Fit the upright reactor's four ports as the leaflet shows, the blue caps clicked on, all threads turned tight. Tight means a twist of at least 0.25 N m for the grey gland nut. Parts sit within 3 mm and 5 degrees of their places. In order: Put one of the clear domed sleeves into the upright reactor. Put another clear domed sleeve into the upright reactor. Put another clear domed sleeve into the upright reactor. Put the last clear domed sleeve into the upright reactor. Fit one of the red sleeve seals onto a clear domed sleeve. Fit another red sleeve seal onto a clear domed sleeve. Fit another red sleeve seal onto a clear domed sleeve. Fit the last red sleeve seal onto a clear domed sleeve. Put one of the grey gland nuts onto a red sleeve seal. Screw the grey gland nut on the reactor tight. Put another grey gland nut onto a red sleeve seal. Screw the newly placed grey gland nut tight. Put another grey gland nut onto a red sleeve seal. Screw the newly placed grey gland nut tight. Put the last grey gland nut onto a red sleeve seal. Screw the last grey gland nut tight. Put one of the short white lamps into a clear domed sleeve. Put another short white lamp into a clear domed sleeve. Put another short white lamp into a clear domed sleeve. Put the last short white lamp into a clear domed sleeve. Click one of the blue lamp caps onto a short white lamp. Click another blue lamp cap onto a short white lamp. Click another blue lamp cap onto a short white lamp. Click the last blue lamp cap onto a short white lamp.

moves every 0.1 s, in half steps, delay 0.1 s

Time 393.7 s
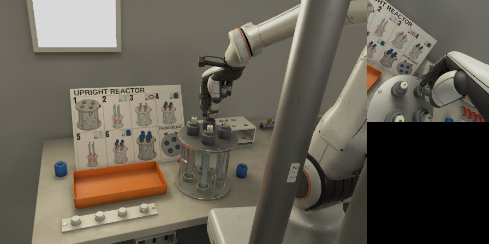C525 R532601482500600500473500596006t522551676i534577678m509580677r486561579l469559572e586502363

R501500497498498501500i500501500m500501500
R501500497498496501500t500498500i500502500m500502500
Rt500498500i500502500m500502500
Rt500497500i500503500m500503500
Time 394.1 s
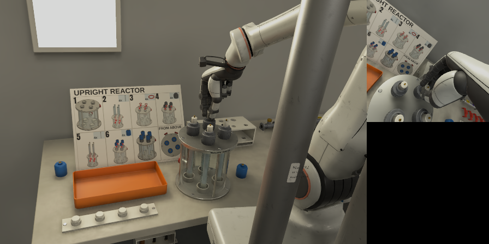C525 R532601482500600500470500595010t522549676i535579679m509582678r486561579l469559572e586502362

Rt500497500i500509499m500505500r500500504l501498505
Ri500510499m500506500r500498505l500498505
Ri499507499m501505500r500497510l501498508
Ri499501500m501504501l501498506
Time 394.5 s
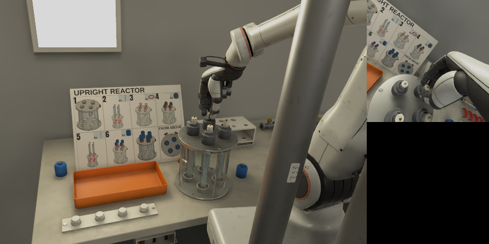C525 R531601481500600500470500595021t521546676i535588678m509587677r486559584l469557576e586502362

Rr500500505l500500504
Rt500498500i500501501m500504501r500500503l500500502
R503486501t500492500i500507500m500506500r500500503l501500503
R505468502500502500500t500487500i500512500m500510500l501500502
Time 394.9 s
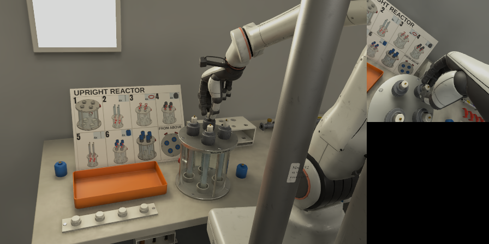C525 R532601481500600500470500595024t521545676i534589678m509592678r486558591l469556582e586502362

R519460506500504500500t500487500i500513500m500511500r500499502l501500502
R538466513500504500500t500491500l500499501
R558490518500504500500
R574520523500504500500
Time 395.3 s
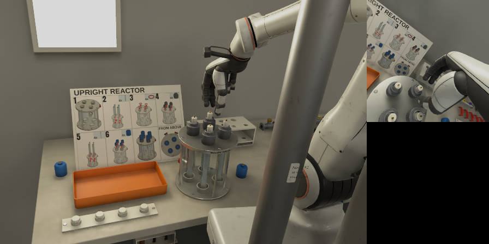C525 R536594483500600500472500596050t521531676i534602678m509603678r486557594l470556584e586503360

R581542529499504498500l501500500
R584550530499504498500
R586552529502504499500
R585550527502506499500
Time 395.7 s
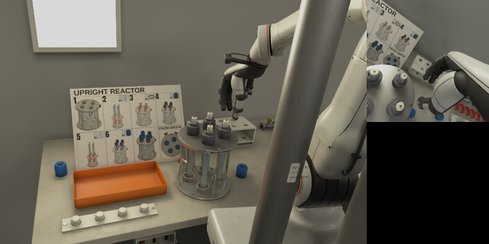C525 R555603490499600499475501597053t521530676i534603678m509604678r486557594l470555585e579501365

R584550525
R584552525501504497500
R585552527501504497500
R585550527501506497500
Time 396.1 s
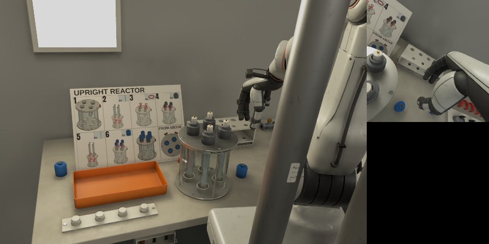C525 R573614496499600499478500598053t521530676i534603678m509604678r486557594l470555585e578500377

R585550527
R585552527501504497500
R582552526501504497500
R580552525501504497500
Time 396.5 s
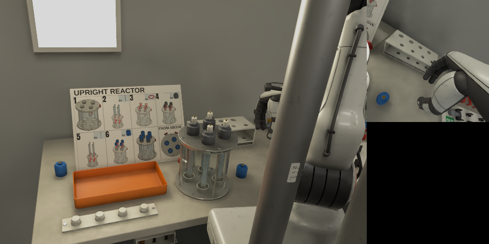C525 R589623502499600499481501598053t521530676i534603678m509604678r486557594l470555585e580501388

R570558523501506497500
R557568521
R535564512502504499500
R517552503
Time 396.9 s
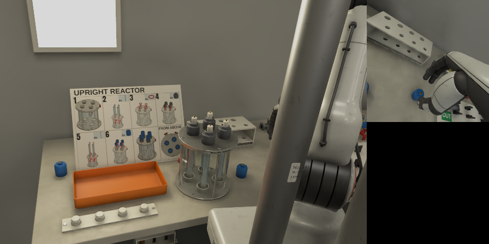C525 R606639507499600499484501599053t521530676i534603678m509604678r486557594l470555585e589505407

R504532498
hold
hold
hold
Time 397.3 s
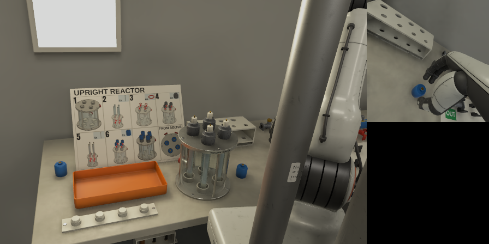C525 R607644508499600500485500599053t521530676i534603678m509604678r486557594l470555585e590506409

hold
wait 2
R497498499
hold
hold
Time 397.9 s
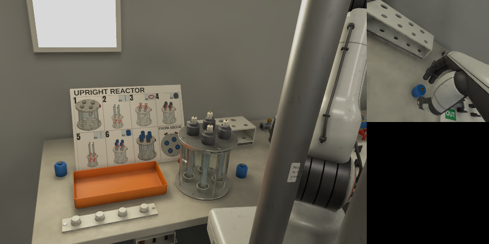C525 R606644508499600500485500599053t521530676i534603678m509604678r486557594l470555585e590506409

R500500500
R500510500
R499524503
R499532503
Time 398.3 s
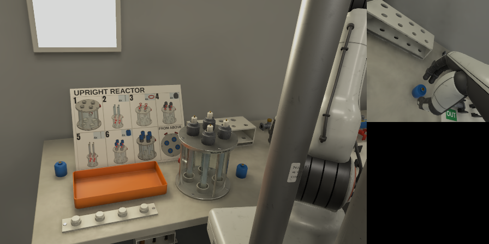C525 R606647508499600500485500599053t521530676i534603678m509604678r486557594l470555585e591507411

R500534500
R499530498
R501524497
R502512499
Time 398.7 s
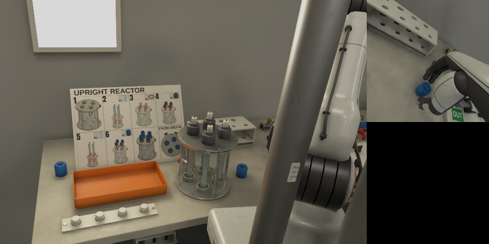C525 R606653508499600500485500599053t521530676i534603678m509604678r486557594l470555585e593509415

hold
R499498498
Rt500503500i500497500m500496500
Rt500505500i500495500m500494500
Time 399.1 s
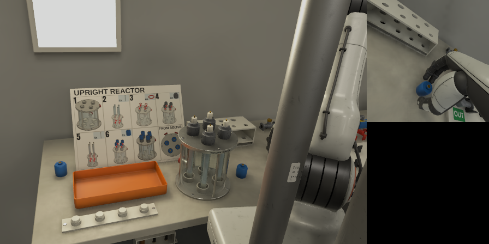C525 R606654508499600500485500599051t521530676i534603678m509603678r486557594l470555585e593510417

Ri500495500
Rt500504500i500495500m500494500
Rt500503500i500495500m500494500
Rt500503500i500495500m500494500
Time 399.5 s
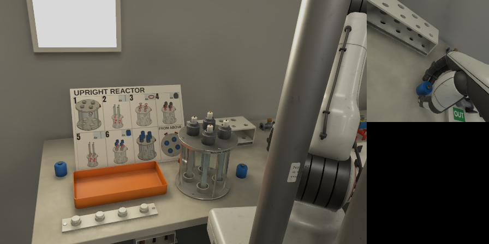C525 R606654508500600500485500599040t522535676i534597678m509596678r486557594l470555585e593510417

Rt500504500i500495500m500494500
Rt500499500i500495500m500499499
Ri500495500
Rt500508498i499497499m499495498
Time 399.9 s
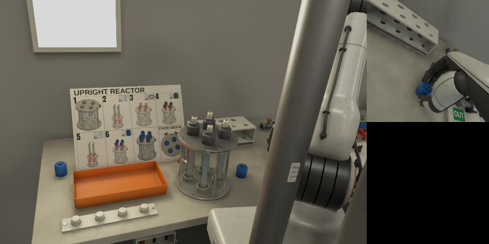C525 R606654508500600500485500599035t521535677i534591678m509592678r486557594l470555585e593510417

Rt502527493i498491497m499487496r500501497l500501497
Rt503534490i498488495m499484494r500500496l501500496
Rt503531491i498487496r500500496l501501496
Rt503531491i498486496m499484494r500500496l501501496
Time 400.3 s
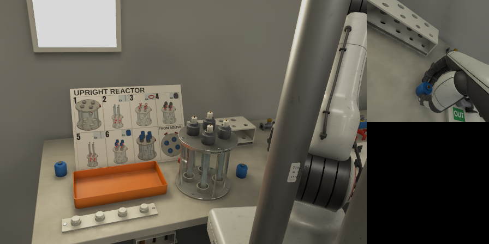C525 R606654508500600500485500599030t521539676i534590678m509590678r486557590l470556581e593510417

Rr500500496l501501496
Rt503532490i498485495m499483493r500501496
Rt503533489i498484495m500483493r500501496l500501497
R500496500t503534489r500501496l500501497
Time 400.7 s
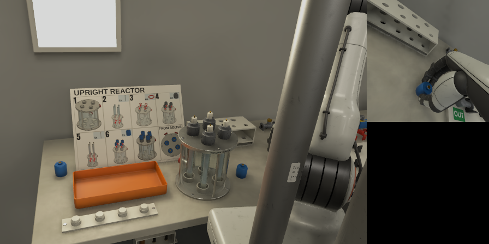C525 R606654508500600500485500599030t521539676i534590678m508590678r486557585l470557577e593510417

R500478500m500482493r499501496l500501497
R499456498t504535488i497483494m499482492r499501497l500501497
R494430496t505538487i497482494m499480492r499502498
R483414493t505539486r500502498l500501498
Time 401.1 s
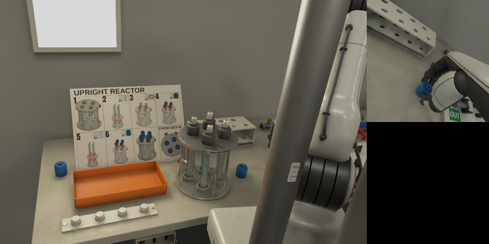C525 R606646508500600500485500599030t521539676i534590678m509590678r486559581l469559573e590506410

R460414482t505541484i496481493m499479490
R437426471r500502499
R421432468500500500500t505541485i496480493
R420436469
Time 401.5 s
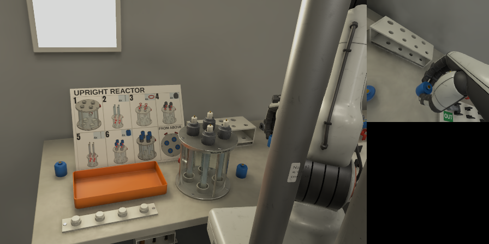C525 R596630504500600501485499599029t521540676i534590678m508590678r486560580l469559572e584502397

R419436467
R419434467
R419436467
R419436467
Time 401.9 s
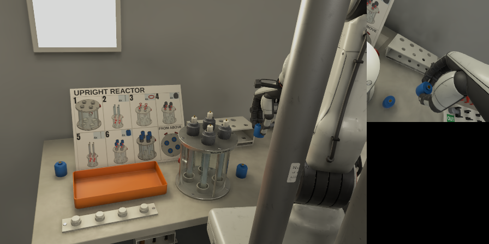C525 R578616497501600501486499599029t521539676i534590678m508590678r486561580l469559572e578500378

R419436467
R418436465
R418436465
R417436468
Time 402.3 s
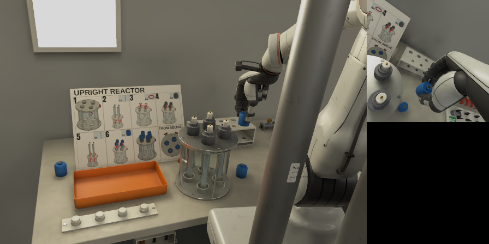C525 R561602489501600501486499599029t521539676i534590678m508590678r486561580l469559572e579502362

R417436468
R417436468
R418436465
R418436465
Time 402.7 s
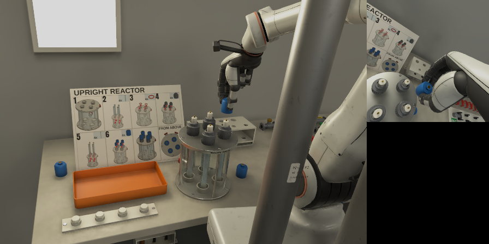C525 R543588482501600501486499599029t521539676i534590678m508590678r486561580l469559572e586504355

R417444468
R417460468
R433500473
R453536481
